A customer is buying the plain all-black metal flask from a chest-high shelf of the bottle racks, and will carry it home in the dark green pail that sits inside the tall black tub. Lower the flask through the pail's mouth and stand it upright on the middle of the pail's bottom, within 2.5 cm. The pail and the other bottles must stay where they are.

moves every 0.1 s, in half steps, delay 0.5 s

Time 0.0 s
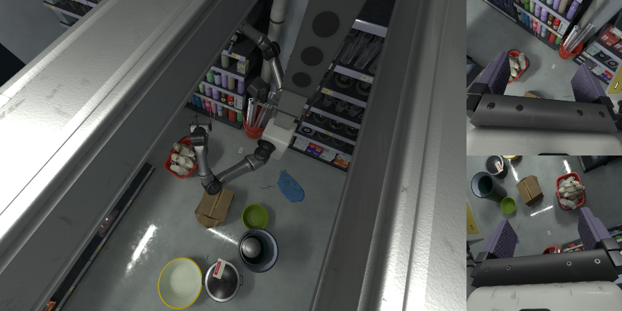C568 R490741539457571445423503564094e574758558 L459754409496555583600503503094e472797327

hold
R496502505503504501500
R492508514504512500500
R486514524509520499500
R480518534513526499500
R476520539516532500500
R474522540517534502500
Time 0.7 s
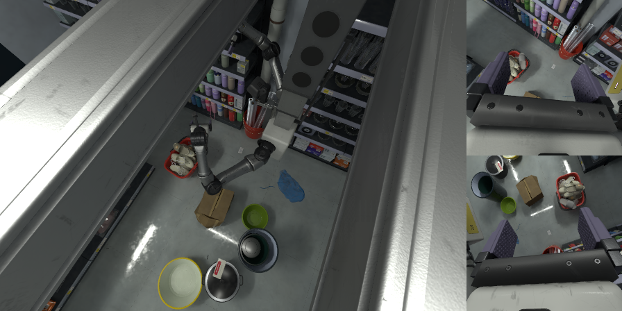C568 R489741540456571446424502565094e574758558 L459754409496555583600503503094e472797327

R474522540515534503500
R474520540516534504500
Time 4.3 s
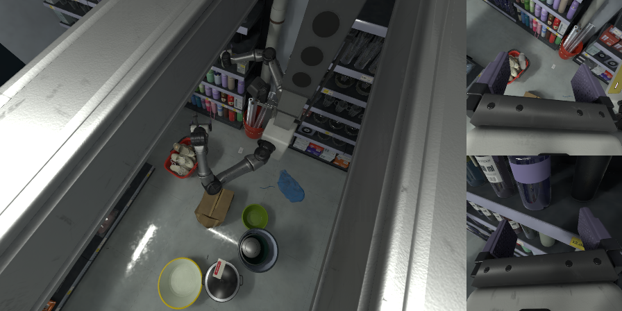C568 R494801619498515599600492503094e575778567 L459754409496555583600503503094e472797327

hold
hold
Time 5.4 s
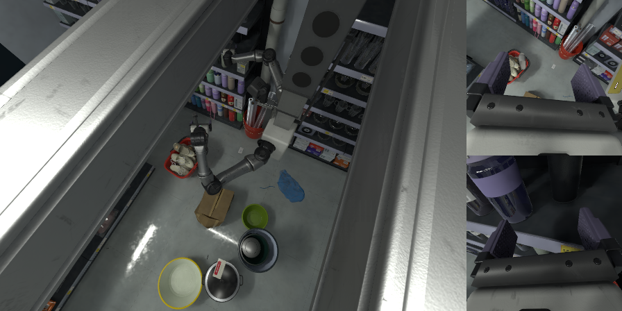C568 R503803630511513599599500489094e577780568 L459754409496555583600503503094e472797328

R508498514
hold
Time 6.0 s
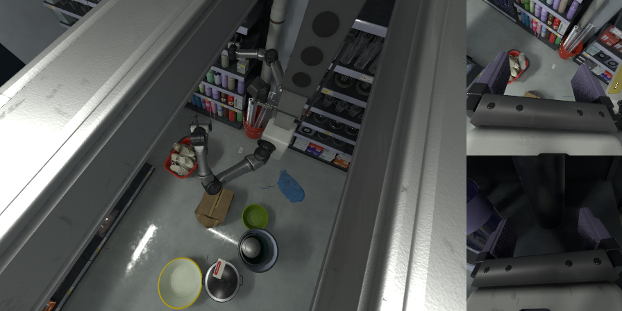C568 R513802644516511598599500484094e581783570 L459754409496555583600503503094e472797328

R508502539
R510502559503500501500e480508498
R514502568
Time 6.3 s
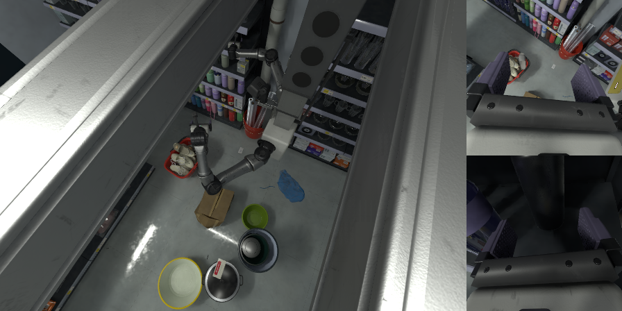C568 R513802645516511598599500484094e581783570 L459754409496555583600503503094e472797328

R512502565
R511504551
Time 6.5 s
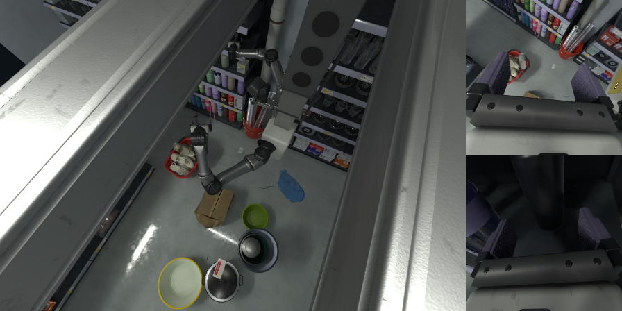C568 R514802645516511598599500484094e581783570 L459754409496555583600503503094e472797328

R507502540
R505500529
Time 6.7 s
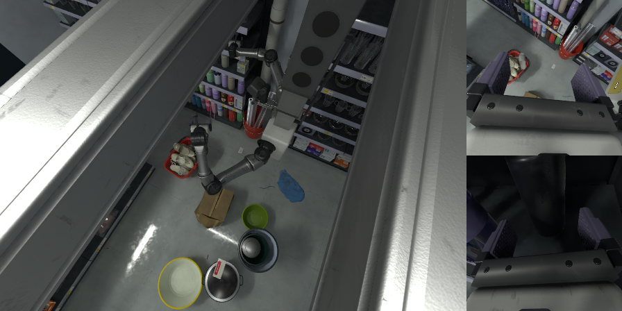C568 R515802653516510598599500483094e579785570 L459754409496555583600503503094e472797327

R502500515
hold
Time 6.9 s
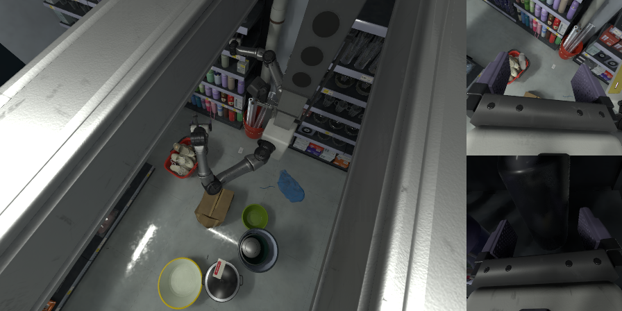C568 R516802660517510598599500483094e576787569 L459754409496555583600503503094e472797327

hold
R500500500500500500460
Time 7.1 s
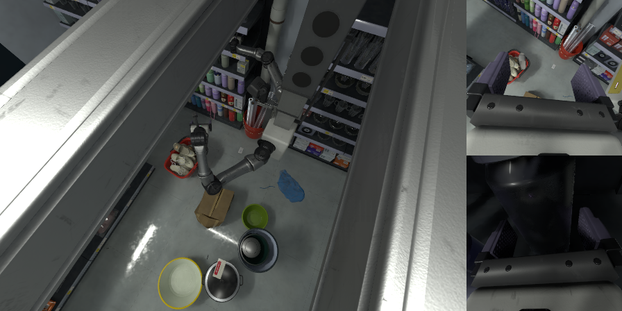C568 R517803665516510598599500483094e573788569 L459754409496555583600503503094e472797327

R500500500500500500460
R500500500500500500460
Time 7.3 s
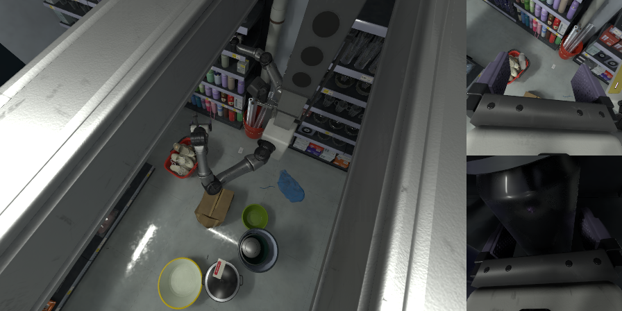C568 R517803667516510598599500483094e572789568 L459754409496555583600503503094e472797327

hold
R500500500500500500460
R500500500500500500460
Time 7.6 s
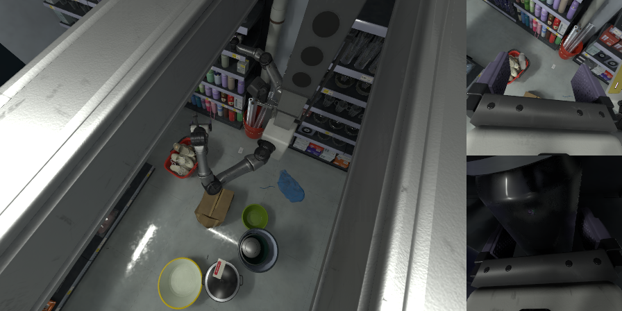C568 R517803667516510598599500484094e572789568 L459754409496555583600503503094e472797327

R500500500500500500460
R500500500500500500490
R500498500500500500490
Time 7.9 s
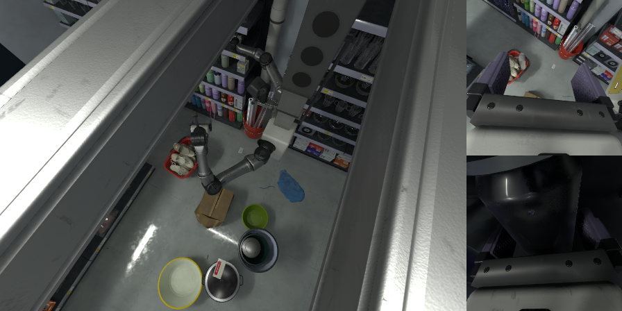C568 R517803667516510598599500484088e572789568 L459754409496555583600503503094e472797327

R500494500500500500490
R500488500
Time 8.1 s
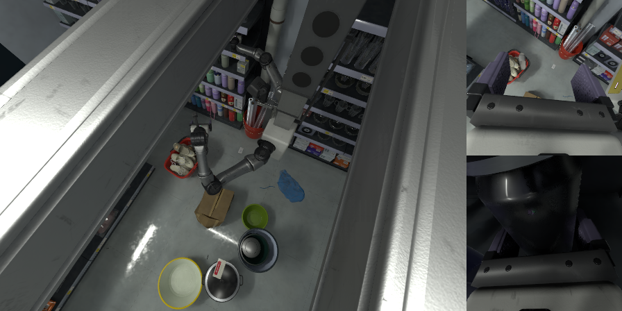C568 R517803667516510598599500484071e572789568 L459754409496555583600503503094e472797327

R498484497
R499484494
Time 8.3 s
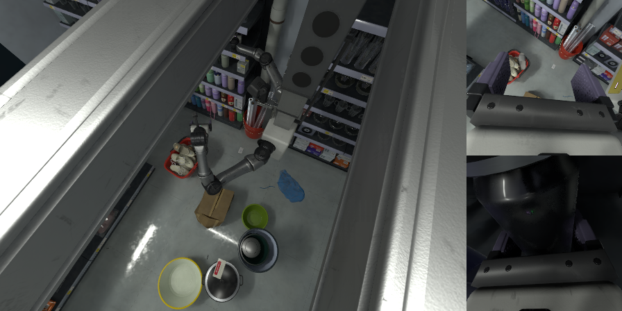C568 R517803667516510598599500484071e572789568 L459754409496555583600503503094e472797327

R500488496
hold
hold
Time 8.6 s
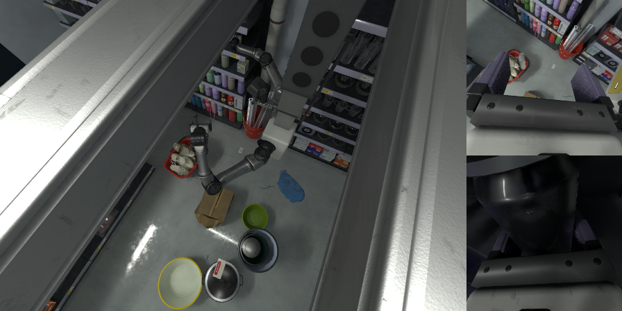C568 R517802666516510598599500484071e572789568 L459754408496555583600503503094e472797327

hold
B500501500
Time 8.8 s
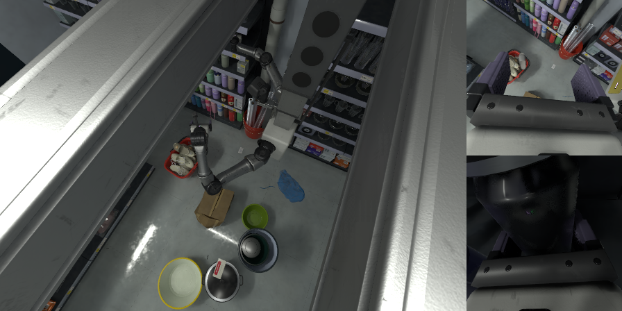C568 R517801666516510598599500484071e572789568 L459754409496555583600503503094e472797327

B500508500
B500522500
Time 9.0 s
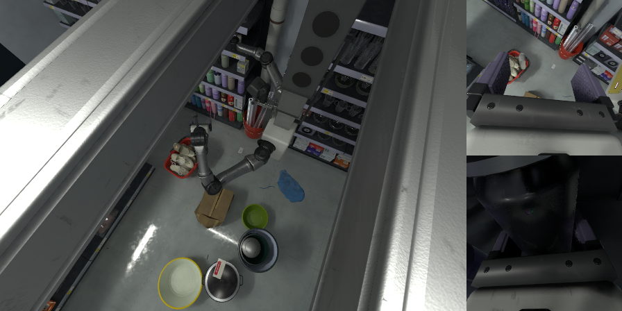C568 R517800666516510598599500484071e573788569 L459754408496555583600503503094e472797327

B500537500
B500549500
B500556500
